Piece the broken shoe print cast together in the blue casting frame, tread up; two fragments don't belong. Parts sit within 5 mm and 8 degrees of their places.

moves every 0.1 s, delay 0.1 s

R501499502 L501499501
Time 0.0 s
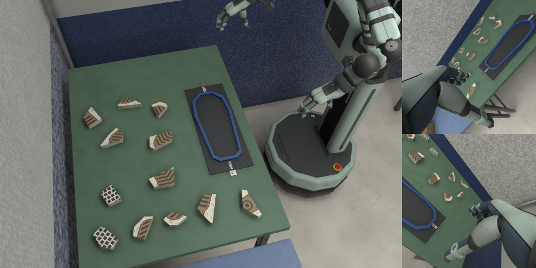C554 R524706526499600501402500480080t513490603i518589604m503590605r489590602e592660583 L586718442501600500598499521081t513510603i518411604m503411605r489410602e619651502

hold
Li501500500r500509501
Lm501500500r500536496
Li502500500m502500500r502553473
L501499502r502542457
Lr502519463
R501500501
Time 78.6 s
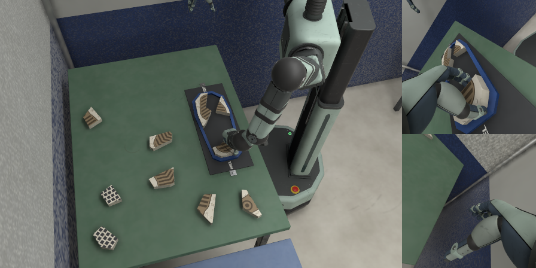C554 R496737592500600500400500506080t513490603i518589604m503590605r489590602e568667634 L526781448502600500530499405051t512493604i520430605m505429606r491464546e554670430

L502496499
L502489499t503480498m500510498
L501485500e503491509
L501485500e501490510
L501490501e500494506
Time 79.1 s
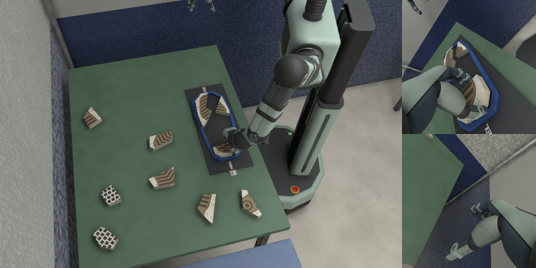C554 R496737592500600501400500506080t513490603i518589604m503590605r489590602e568667634 L526778447503600500530499405051t513493605i520430605m505429605r491464546e555667432

L501496501e500498502
hold
hold
L500498503496500501500
L500497506492500501500
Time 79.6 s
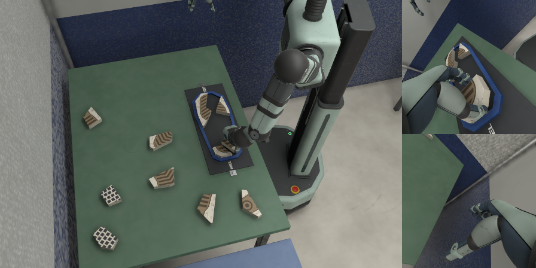C554 R496737592500600501400500506080t513490603i518589604m503590605r489590602e568668634 L526776447503600500530499405051t513493605i520430605m505429605r491464546e556666434

L500497507491500501500
L501499506492500501500
L501502503495500501500
L501504501
L501503500
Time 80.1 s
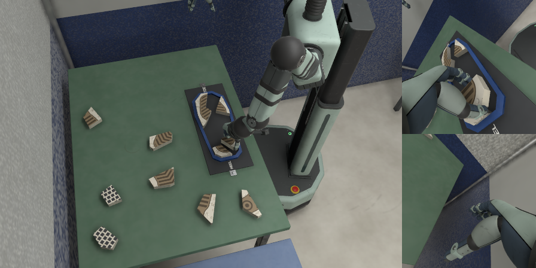C554 R496737592500600501400500506080t513490603i518589604m503590605r489590602e568667634 L526775449501599487530487406051t513493605i520430605m505429605r491464546e553662441

L501502500
L501500499
L502499498
L502499497
L501500497
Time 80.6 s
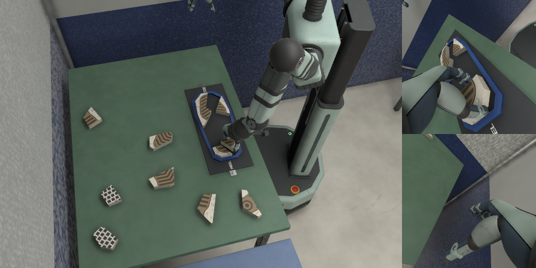C554 R496737592500600501400500506080t513490603i518589604m503590605r489590602e568667634 L526777449501599487530487405051t513493605i520430605m505429605r491464546e553663440

L501501497503500501500
L502503497507500501500
L502506497508500502500
L502508498508500502500
L502507498506500501500
